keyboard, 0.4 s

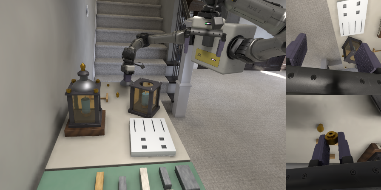R -77 455 1187, -6 99 -8, 46 -5 -89, 20. L 207 121 624, 0 100 0, -97 0 26, 94. Base. Camera 603, 3 43 90, 100 -7 0

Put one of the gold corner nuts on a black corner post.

R> d36 r66 s28 k24 q11 j21 x8
